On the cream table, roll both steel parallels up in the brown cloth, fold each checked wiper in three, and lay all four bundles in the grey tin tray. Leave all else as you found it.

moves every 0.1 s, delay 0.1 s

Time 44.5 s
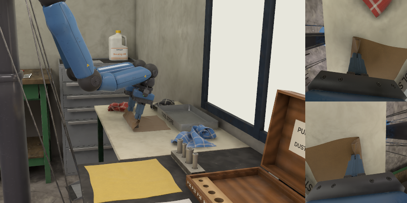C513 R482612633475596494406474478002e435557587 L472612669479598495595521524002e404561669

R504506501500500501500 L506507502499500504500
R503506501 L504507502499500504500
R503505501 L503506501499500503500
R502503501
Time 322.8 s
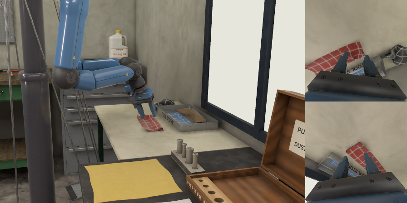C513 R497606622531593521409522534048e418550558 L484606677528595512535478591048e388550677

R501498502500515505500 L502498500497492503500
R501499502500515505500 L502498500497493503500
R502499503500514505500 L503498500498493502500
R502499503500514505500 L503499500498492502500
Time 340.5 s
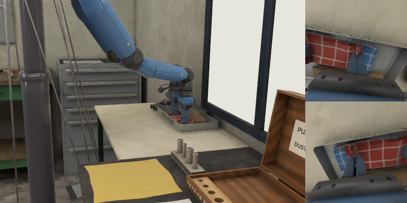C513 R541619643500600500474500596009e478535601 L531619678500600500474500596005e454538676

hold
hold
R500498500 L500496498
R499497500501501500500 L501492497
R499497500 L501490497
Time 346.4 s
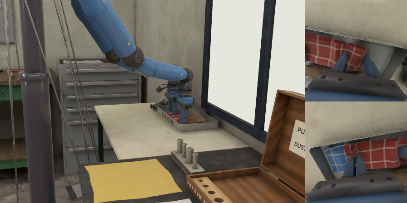C513 R540619645500600500474500596009e478535602 L530620683501600496474504596050e452539679

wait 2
R500500500 L500500500
hold
R500501500
R500502500
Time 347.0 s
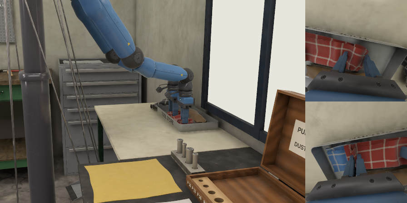C513 R540619644500600500474500596009e478535601 L530620683501600496474504596050e452539679

hold
R500501500500500500510
R500501500500500500505
hold
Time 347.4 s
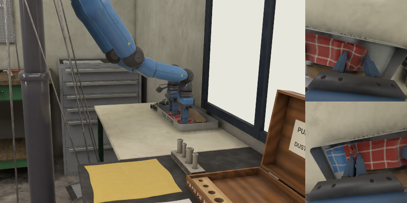C513 R540620644500600500474500596009e478535602 L530620683501600496474504596050e452539679

hold
R499499499
hold
R500499500
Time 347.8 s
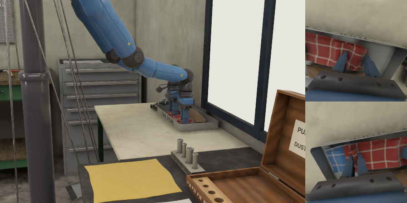C513 R540620644500600500474500596014e478535602 L530620683501600496474504596050e452539679

R500498500
R500498500500500500505
R500500499
R501502498500500500510
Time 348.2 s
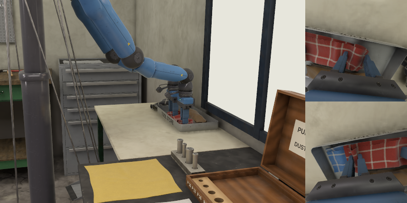C513 R540620644500600500474500596014e478535601 L530620683501600496474504596050e452539679

R501502497
R501500497500500500506
R501500497
R501501497500500500505
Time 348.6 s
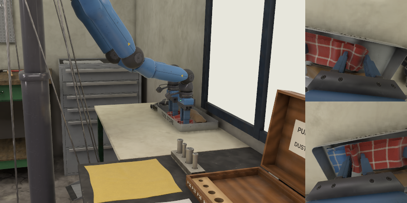C513 R541620643500600500474500596030e478535601 L530620683501600496474504596050e452539679

R500500497
R500500497500500500505
R501501497
R501501497500500500505
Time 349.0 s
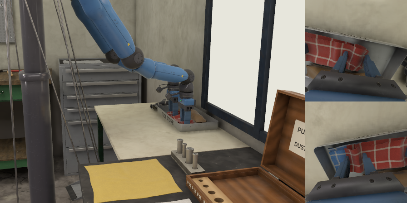C513 R541621642500600500474500596040e478535600 L530620683501600496474504596050e452539679

R501500498
R500500498500500500505
R500501497
R501501497500500500504
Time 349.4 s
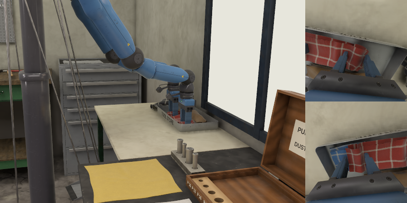C513 R541621640500600500474500596050e478536600 L530620683501600496474504596050e452539679

R501500497
R500501497
R500501497
R501501497
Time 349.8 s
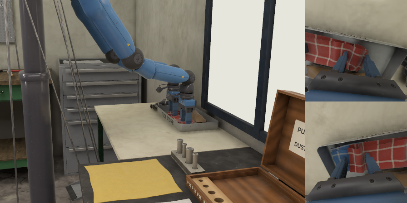C513 R542621639500600500474500596054e478536599 L530620683501600496474504596050e452539679

hold
hold
hold
R499494500 L500494500501500501500
R499487500 L500488500
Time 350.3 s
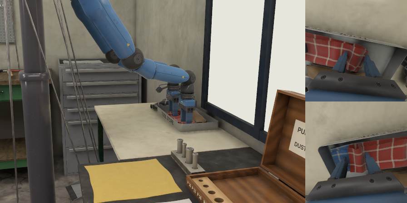C513 R542621639500600500474500596054e478536599 L530620683501600496474504596050e452539679

R500481500 L500484501502500500500
R499478500500500499497 L498482501503500501500
R497478500500500498500 L498479501502500499500
R495479499500500498500 L497479502502500497500
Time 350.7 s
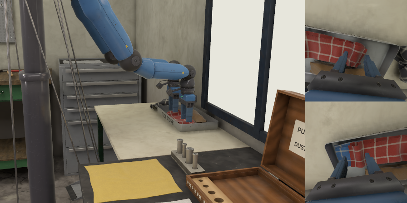C513 R542614639500600500474500596054e475538597 L530613683500600500474500596050e451540679

R494478499501500496500 L495479504502500496500
R492478499501500495500 L494478504501500495500
R491481499501500495500 L493481504501500496500
R493486499501500496500 L494486503501500497500
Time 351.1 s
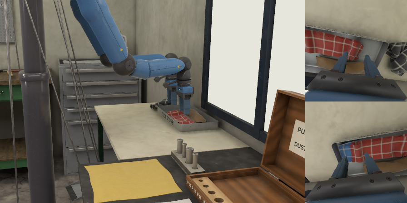C513 R540605638505600501474500596051e468542594 L528605685506600502474500596050e444544678

R496493499501500498500 L497492502501500498500
R499498500
hold
hold
